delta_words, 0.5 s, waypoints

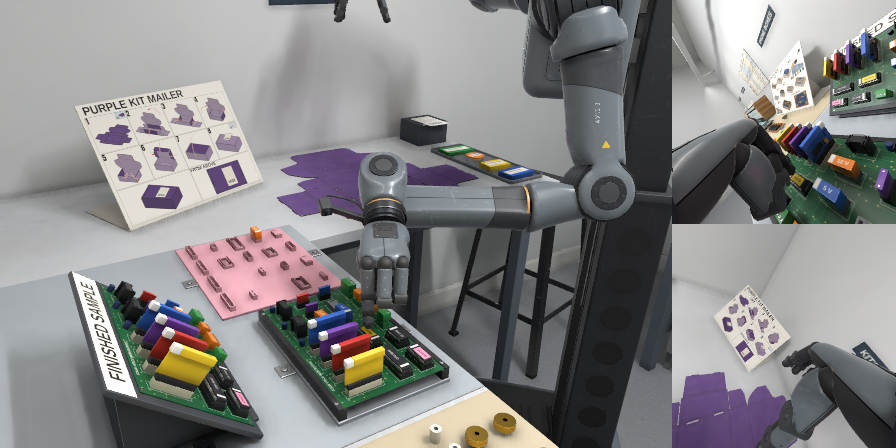R 64 103 1462, 0 100 0, -96 0 28, 96, tips 17 -13 122, 29 106 123, 6 107 125, -18 107 121. L 51 431 657, -2 92 -40, 0 40 92, 0, tips 23 -43 81, 23 -47 124, 6 -44 75, -13 -40 67. Base. Camera 1342, 0 41 91, 100 0 0

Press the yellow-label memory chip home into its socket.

R right 0 L right 1 down 11t500499500i500499500m500500500r500500500 B500500500
